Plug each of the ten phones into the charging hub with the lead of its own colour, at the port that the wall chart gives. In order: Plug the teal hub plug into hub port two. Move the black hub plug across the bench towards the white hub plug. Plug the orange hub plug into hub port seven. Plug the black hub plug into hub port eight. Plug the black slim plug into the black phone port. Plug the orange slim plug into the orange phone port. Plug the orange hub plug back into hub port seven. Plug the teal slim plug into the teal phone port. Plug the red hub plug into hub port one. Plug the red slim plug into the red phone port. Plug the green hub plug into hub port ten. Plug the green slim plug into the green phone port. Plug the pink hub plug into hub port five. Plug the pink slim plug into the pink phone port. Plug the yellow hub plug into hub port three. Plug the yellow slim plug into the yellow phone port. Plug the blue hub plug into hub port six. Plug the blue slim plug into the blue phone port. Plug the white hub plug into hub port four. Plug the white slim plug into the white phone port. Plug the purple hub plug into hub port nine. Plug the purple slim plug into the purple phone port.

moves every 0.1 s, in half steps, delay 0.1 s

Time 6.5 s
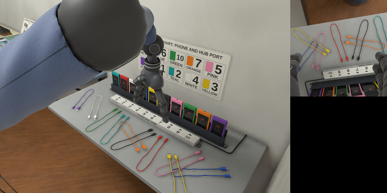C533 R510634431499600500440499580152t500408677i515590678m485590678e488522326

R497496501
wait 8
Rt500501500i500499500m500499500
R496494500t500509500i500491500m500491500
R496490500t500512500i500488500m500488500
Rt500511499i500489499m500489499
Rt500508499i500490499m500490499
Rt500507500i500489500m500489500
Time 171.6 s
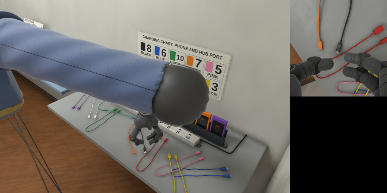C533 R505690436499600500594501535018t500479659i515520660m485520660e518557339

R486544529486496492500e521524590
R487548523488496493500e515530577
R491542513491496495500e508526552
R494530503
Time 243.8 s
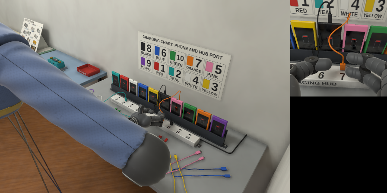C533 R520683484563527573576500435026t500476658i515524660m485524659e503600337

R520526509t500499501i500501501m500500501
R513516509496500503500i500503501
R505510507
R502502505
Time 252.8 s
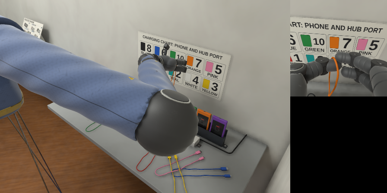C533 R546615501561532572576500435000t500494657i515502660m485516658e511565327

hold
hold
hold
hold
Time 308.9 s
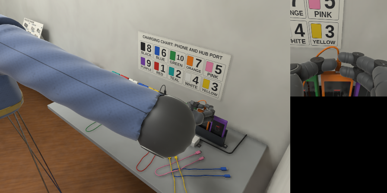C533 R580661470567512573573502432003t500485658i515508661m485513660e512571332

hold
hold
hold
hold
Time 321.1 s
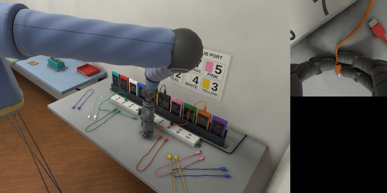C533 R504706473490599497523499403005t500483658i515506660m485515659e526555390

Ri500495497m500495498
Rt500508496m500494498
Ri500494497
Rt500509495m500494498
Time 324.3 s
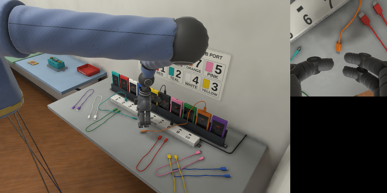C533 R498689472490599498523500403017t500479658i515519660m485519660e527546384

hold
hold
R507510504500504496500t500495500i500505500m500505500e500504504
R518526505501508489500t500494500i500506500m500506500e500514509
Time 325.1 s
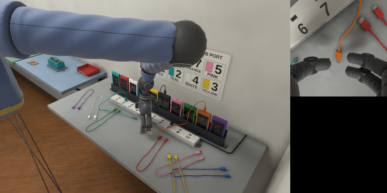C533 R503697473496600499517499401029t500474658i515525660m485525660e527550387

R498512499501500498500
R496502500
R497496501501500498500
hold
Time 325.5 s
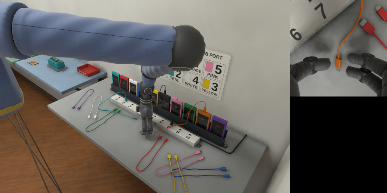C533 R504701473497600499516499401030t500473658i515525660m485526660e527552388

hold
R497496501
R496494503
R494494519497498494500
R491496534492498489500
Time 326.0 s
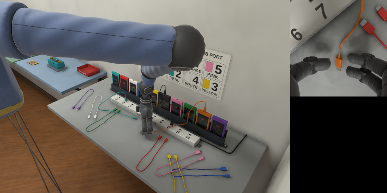C533 R504701473498600499516499401030t500473658i515525660m485526660e527552388

R491502529493498492500
R496510511
R498512495
R500508488
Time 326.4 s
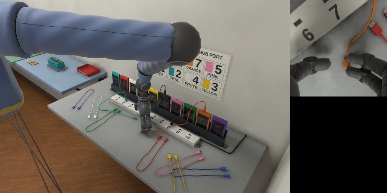C533 R503702478503600495517495402030t500473658i515525660m485526660e526553397

R500506488
R499506490
R498508495
R497506496
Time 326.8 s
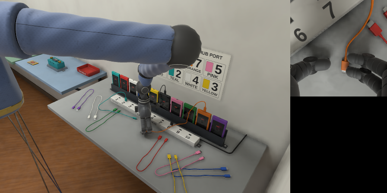C533 R504704476503600496517495402030t500473658i515525660m485526660e526554396

hold
R496500498
hold
hold
hold
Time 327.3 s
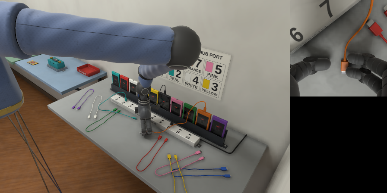C533 R504705475503600495517495402029t500473658i515525660m485525659e526555395

R499498497t500506500i500496500m500497501
R499498493m500496501
R503500481502502505500i500496500m500496501
R506502476504502514500t500503500i500496500m500496501
R506504481505502516500i500496500m500496501
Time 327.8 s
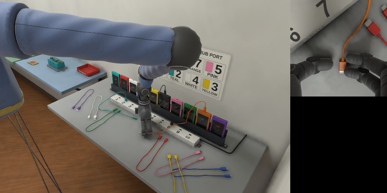C533 R504705474501600496516496401020t500479658i515522660m485520659e526555393

R502502492505502516500t500502500i500496500m500496501
R497498501503502511500t500503500i500496500m500495500
R497496505t500504500i500496500m500495500
Rt500504500i500496500m500495500
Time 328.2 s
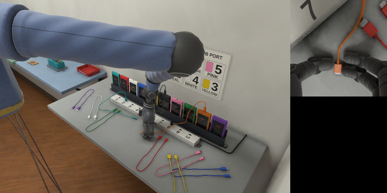C533 R505706471491600499515500401013t500481659i515517660m485516660e526556386

Rt500498500i500496501m500501500
Ri500496501
Ri500495500m500501499
Ri500495500
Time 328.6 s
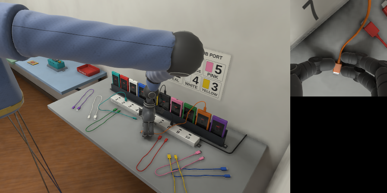C533 R505706472490600499515500401010t500481659i515513660m485515660e526556386

Rt500503499i500499499m500498499
Rt500507498i500497498m500496498
Rt500510496i500495497m500493497
Rt500506498i500497498m500495498
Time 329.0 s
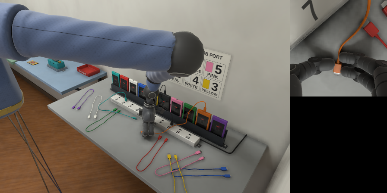C533 R505706472490600499515500401007t500482658i515509660m485515660e526556386

hold
Ri500497498m500494498
Rt500506497i500496498
Rm500493497
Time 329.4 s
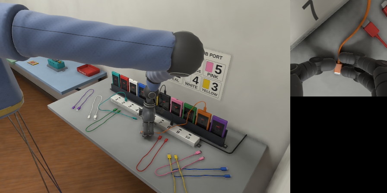C533 R505706472490600499515500401006t500484658i515509660m485515660e526556386

Rt500507497i500495498
Ri500494497m500492496
Rt500508496
Rm500491496
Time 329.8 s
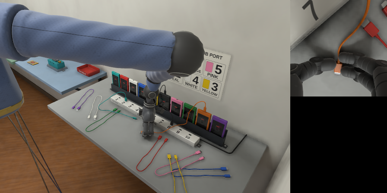C533 R505706472490600499515500401005t500484658i515509660m485515660e526556386

R496500498t500506497i500496497m500493497
R496502498t500505498i500497498m500494498
Rt500504499m500495498
Rt500503499i500498499
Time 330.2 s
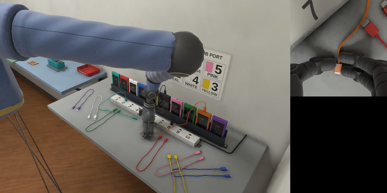C533 R505706472490600499515500401005t500484658i515509660m485515661e526556386

hold
Rt500502499i500499499m500496498
Rm500496499
Rt500502500
Ri500498499
Rt500503499m500495498
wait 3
Rt500504499i500497498
hold
Rt500505498i500496498m500494497
hold
hold
R497500501t500506497i500496497m500493497
R497498501t500507497i500495497e500500504
R497496501m500492497e501494503
R497494501t500508496m500492496
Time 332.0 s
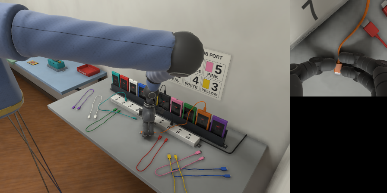C533 R505706472490600499515500401005t500484658i515508660m485515661e526556386

hold
Rt500509495i500494496m500490495
hold
hold
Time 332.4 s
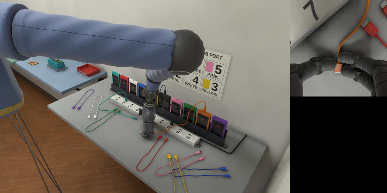C533 R505706472490600499515500401005t500484658i515508660m485515661e526555387

Rt500508496i500495497m500491496
Rt500503498i500501498m500496497
Rt500497500i500509500m500502499
Rt500495500i500511500m500505499
Rt500494501i500510501
Rt500497501
Ri500502500
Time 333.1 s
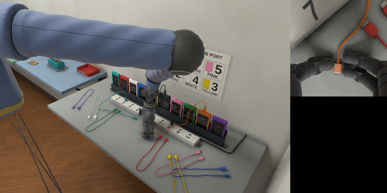C533 R505706472490600499515500401016t500480658i515518660m485518660e526555387

hold
hold
hold
hold
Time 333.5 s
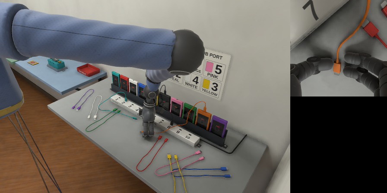C533 R505706472490600499515500401018t500479659i515520660m485520660e526555387

R494474499
R492450498
R483428498
R472422496
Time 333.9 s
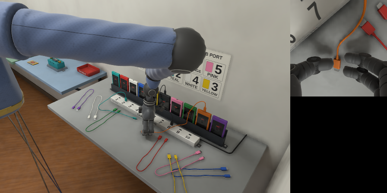C533 R504701472490600499515500401018t500479659i515520660m485520660e527552385

R472434496
R478460499
R487482499
hold
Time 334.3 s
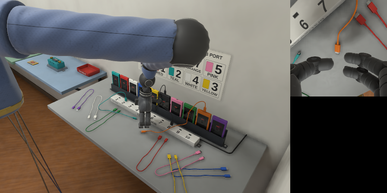C533 R500688471491600499515501401018t500479659i515520660m485520660e527547381

hold
hold
R505512503500498496500t500496499i500504500m500504500e501502507
R513528505500498491500t500494499i500506500m500506500
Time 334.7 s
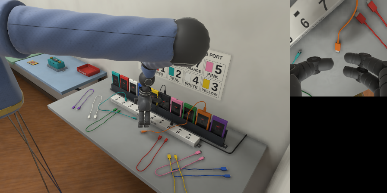C533 R500688471490600499515500401018t500479659i515520660m485520660e527546381

R518548508501498489500t500495500
R517556507500498491500
R510548503501498494500
R501528503
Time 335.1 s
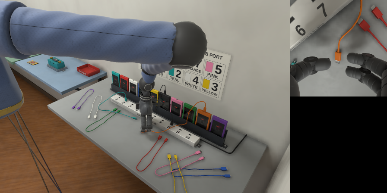C533 R503697472496600499517499401029t500474659i515525660m485525660e527551386

R498512499
hold
hold
hold
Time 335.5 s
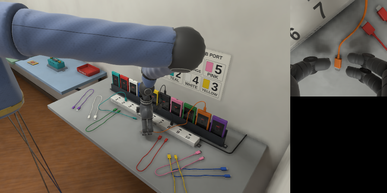C533 R504702472497600499517500401030t500473659i515525660m485526660e527553387

R497496501
R498494504499500497500
R495494518495500493500
R492496532492502489500
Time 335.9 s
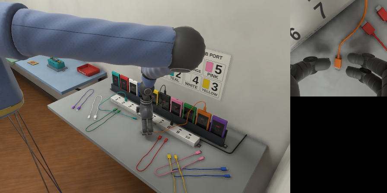C533 R504701473498600499517500401030t500473659i515525660m485526660e527553387

R492502527493502492500
R494510510
R497512496
R499508493e499504502
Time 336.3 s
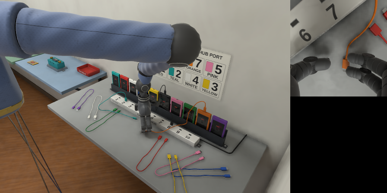C533 R503702477503600495516495401030t500473659i515525660m485526660e526554396

R499506493
R497506496
R497504496
R496502498
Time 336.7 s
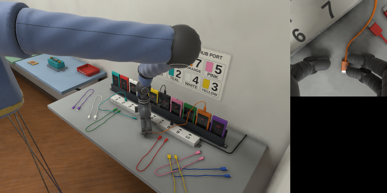C533 R504705476503600495516495401030t500473659i515525660m485526660e526554396

hold
R498500499
hold
hold
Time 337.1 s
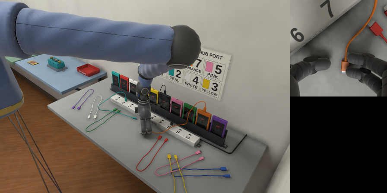C533 R504705476503600495516495401029t500473659i515525660m485525659e526555396

hold
Rm500501502
hold
R499500490501500503500t500506500i500495500m500496501
R503502474503498511500
R505502471505498516500i500495500m500496501
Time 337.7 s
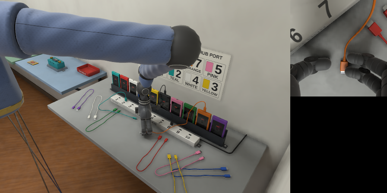C533 R504705474501600495516495401024t500476659i515524660m485522659e526555395

R503502481506500517500t500503500i500495500m500497501
R499500497504500514500t500502500i500495500m500496500
R498498504t500503500i500495500m500495500
Rt500504500i500495500m500495500
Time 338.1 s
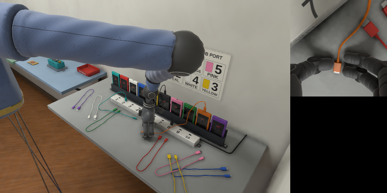C533 R505706471490600498517500402015t500480659i515518660m485518660e526555387

Ri500495500m500495500
Rt500501499i500495500m500500501
Rt500499499i500495500m500501499
Ri500495500m500501499
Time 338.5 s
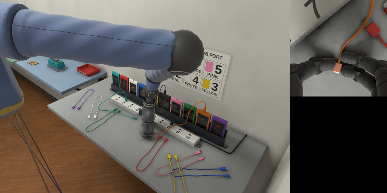C533 R504706472490599498517500402008t500482659i515512660m485515661e526555387

Ri500495500
Ri500495500
Ri500495500
Rt500501500i500499499
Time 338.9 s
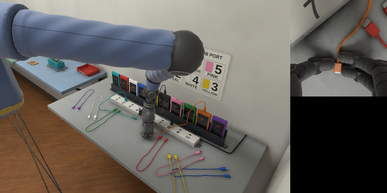C533 R505706472490599498517500402008t500481658i515507661m485516660e526555387

Rt500505499i500498498m500497499
hold
hold
Ri500497498
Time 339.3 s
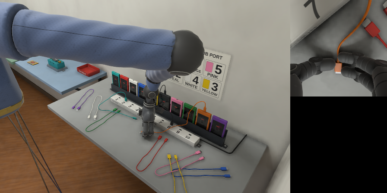C533 R505706472490599498517500402006t500483658i515508661m485516660e526555387

hold
hold
Ri500496498
hold
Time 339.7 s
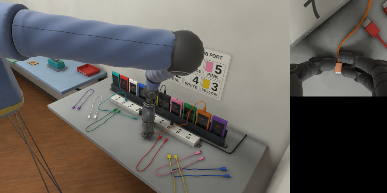C533 R505706472490599498517500402006t500483658i515508661m485516660e526555387

hold
hold
hold
hold
hold
hold
hold
hold
hold
hold
R497500501
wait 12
R497498501
R497496501
R497494501
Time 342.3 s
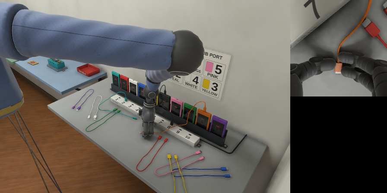C533 R505706472490599498517500402006t500483658i515508661m485516660e526556387

hold
hold
Rt500504498i500495497m500497499
R498496499m500496499
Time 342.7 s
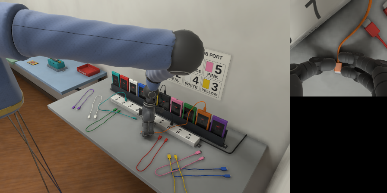C533 R505706472490599498517500402006t500483658i515508661m485515660e526555387

Rt500505498
Ri500494497m500496498
Rt500506497m500495497
Rt500505498i500496497m500496498
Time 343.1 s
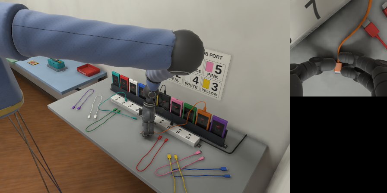C533 R505705472490599498517500402005t500483659i515508661m485515660e526555387

Rt500501499i500503498m500500499
Rt500497500i500510499m500504500
Rt500496500i500511499m500505500
Rt500495500i500509500
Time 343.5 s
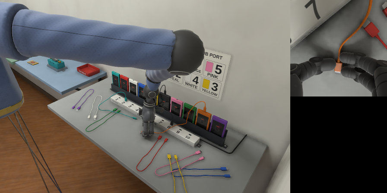C533 R505705472490599498517500402010t500482658i515513660m485516660e526555387

hold
Rt500499500
hold
hold
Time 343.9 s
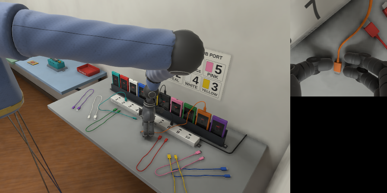C533 R505705472490599498517500402018t500479658i515519660m485520660e526555387

hold
hold
R494474499502500501500
R491450500
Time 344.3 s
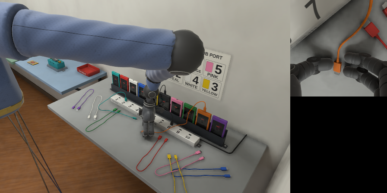C533 R505705472490599498517500402018t500479658i515520660m485520660e526555387

R483428498e503460481
R472422496
R472436496
R477462496
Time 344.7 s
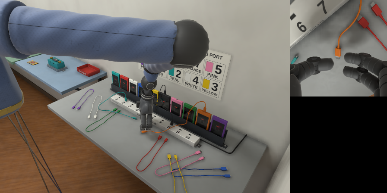C533 R501691471490600499517501402018t500479658i515520660m485520660e527548383

R487482499
hold
hold
hold
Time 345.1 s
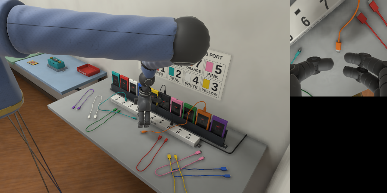C533 R499688471490599499517501402018t500479658i515520660m485520660e527546381

R505512503500500496500t500496500i500504500m500504500
R515528506500500491500t500494500i500506500m500506500
R519548506500500488500
R518556505500500488500
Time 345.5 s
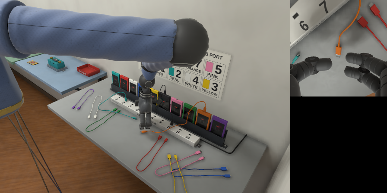C533 R502692472493600499517500402026t500475658i515524660m485524660e527547383

R510548503
R504530502500500496500
R500512500
hold
